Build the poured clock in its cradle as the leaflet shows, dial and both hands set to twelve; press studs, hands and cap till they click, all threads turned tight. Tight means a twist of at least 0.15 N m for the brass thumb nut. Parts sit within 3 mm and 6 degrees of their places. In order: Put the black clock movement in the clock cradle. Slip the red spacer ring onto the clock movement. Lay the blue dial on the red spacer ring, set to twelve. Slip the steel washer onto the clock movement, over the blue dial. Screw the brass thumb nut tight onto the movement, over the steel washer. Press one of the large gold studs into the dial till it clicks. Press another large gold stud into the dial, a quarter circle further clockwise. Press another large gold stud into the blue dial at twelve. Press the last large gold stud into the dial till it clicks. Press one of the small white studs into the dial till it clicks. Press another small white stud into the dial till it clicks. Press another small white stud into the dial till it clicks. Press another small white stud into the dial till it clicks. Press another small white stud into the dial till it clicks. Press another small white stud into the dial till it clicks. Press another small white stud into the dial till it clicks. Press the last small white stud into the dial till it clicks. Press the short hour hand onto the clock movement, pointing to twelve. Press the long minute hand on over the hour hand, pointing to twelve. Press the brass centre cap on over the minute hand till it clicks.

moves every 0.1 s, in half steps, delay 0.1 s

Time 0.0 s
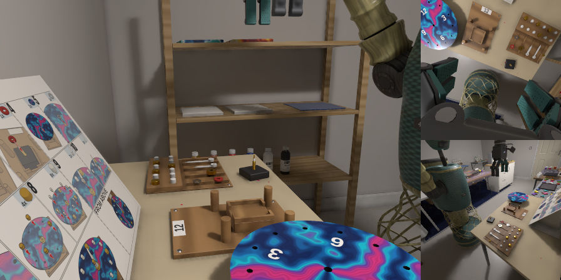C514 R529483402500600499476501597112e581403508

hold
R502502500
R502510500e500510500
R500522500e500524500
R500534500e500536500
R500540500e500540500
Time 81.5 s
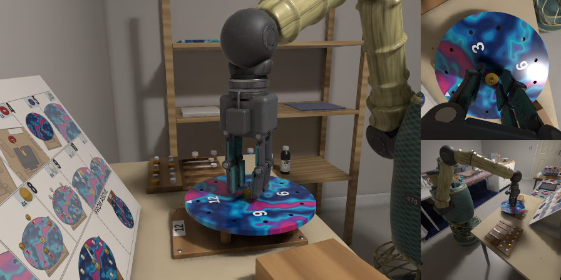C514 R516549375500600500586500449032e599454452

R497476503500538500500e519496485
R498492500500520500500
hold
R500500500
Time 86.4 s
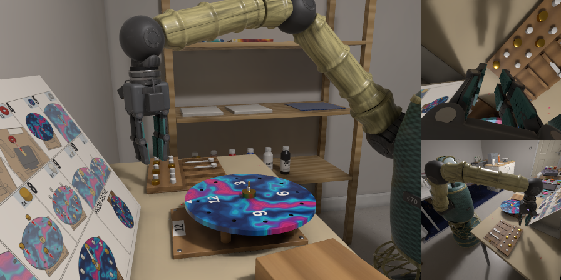C514 R468548412500600500578500562028e560470485

R502540516500418498500e470524546
R502534508500418498500e470528538
R501526504500420498500e473528533
R500518502500420500500e474528531
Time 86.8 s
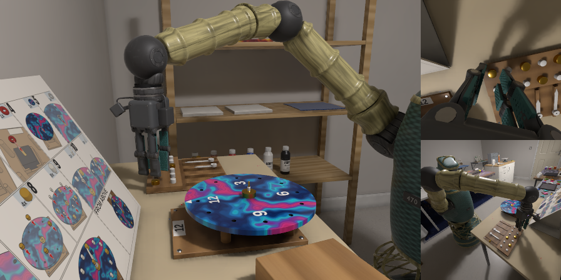C514 R468556415500600500528500596028e555475495

R500510500500424500500e478524528
R502504500500454500500
R500500498500484500500
hold
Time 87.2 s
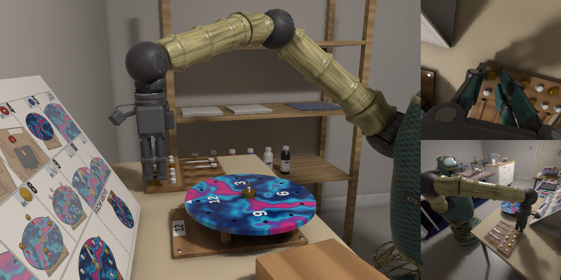C514 R468559416499600500485500599028e550480501

R500500500
R500502502500500500495
R500508502
R501514504
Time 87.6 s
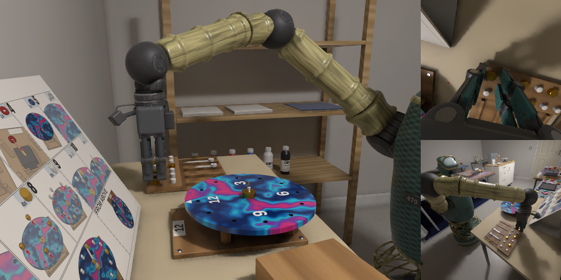C514 R468559416499600500485500599025e550480501

R501516504500502498500
R500514502
R500510500500500500500
R500506500
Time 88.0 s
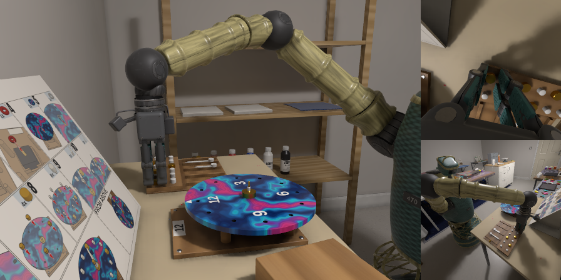C514 R468562416500600500486500599023e549481501

R502502500
R502502500500500500488
hold
hold
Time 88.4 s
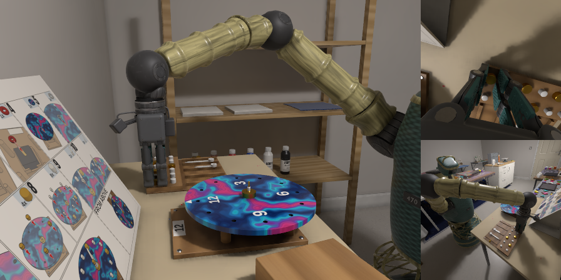C514 R468563416500600500485500599016e549481501

hold
R500496500
R500486498
R501474496
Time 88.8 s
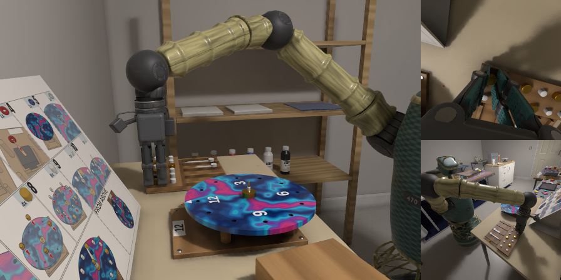C514 R468562416500600500485500599015e549481501

R511458479
R523446460e513484478
R535446438e517482465
R542456426e518484453
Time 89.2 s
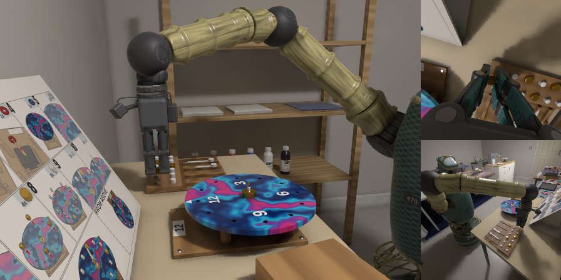C514 R471553410500600500486500599015e551478498

R546466417e518486446
R548470417e518488444
R550476414e518490444
R550482414e515492443
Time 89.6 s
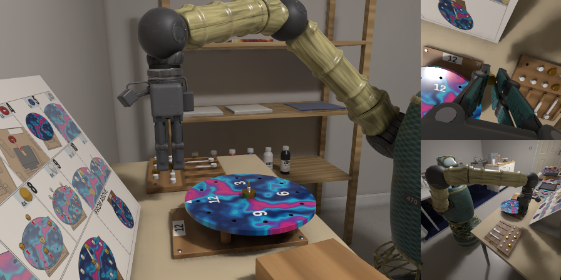C514 R482545393500600500485500599015e555475487

R546492417e514496445
R544500424e512500448
R537514438e509504459
R527520457
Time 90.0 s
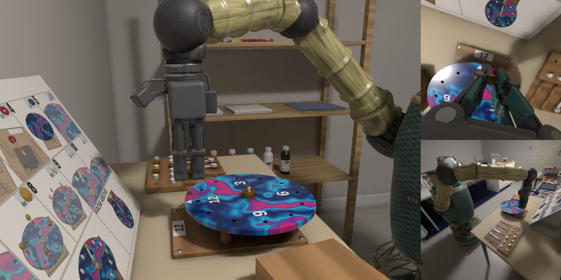C514 R491544375500600501485499599015e559474475

R515522476
R506518490
R501510498
hold
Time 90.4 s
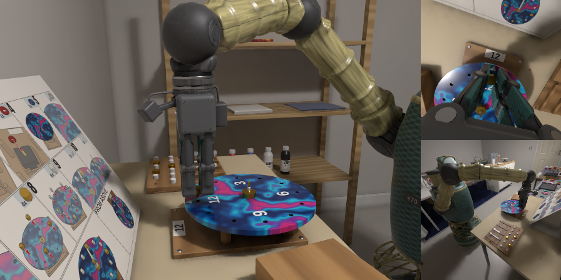C514 R494549371500600500485500599015e559475470

hold
R500502502
R501506504
R501508504
R500508502
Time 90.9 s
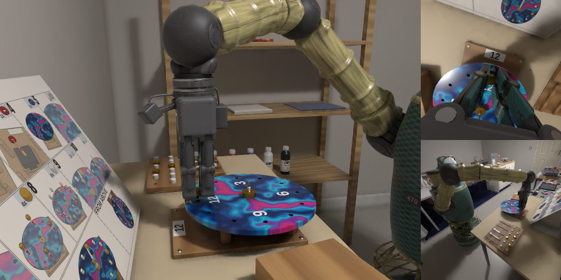C514 R494549371500600500485500599015e559475471

R500508500
R500506500
hold
hold
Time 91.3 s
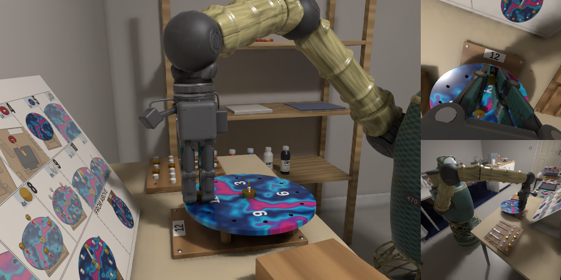C514 R494551371500600500485500599015e559475471

R500500500
hold
R500502500500500500490
R500508500
R500512500
R500516500
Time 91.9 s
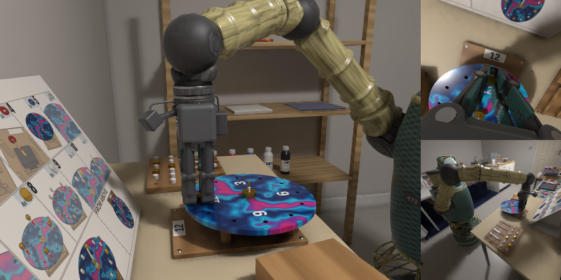C514 R494552371500600500485500599015e559475471

R502518500
R502518500
R502514500
R502506500
R502498500
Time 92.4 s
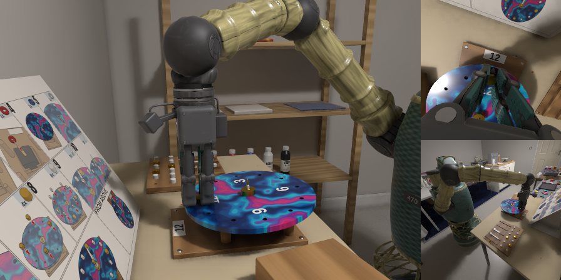C514 R494553371500600500485500599015e558476471

R502492500
R500492500
R500494500
hold
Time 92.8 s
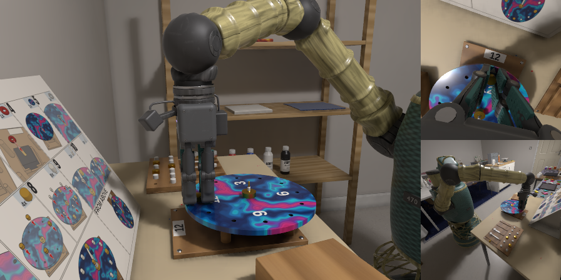C514 R494552371500600500485500599015e559475470

hold
hold
R500508500e495506503
R500516500e493508504
R500520500
